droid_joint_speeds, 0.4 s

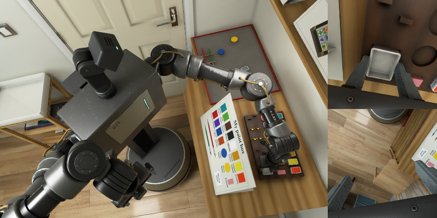R joints 143 26 -90 120 -84 53 -173, 354 -154 490, 0 0 -100, 0 100 0, 110. L joints 81 27 -102 61 -64 2 82, 647 275 40, 11 -10 -99, 69 73 0, 45. Torso joints 788. Base. Camera 533 -77 1178, -39 21 -90, 73 67 -16

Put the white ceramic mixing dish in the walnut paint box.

[0.00, 0.00, 0.00, 0.00, 0.00, 0.00, 0.00, 0.00, 0.00, -0.01, 0.00, -0.01, 0.00, 0.00, -0.01, 0.46, 0.000, 0.000, 0.000, 0.000]
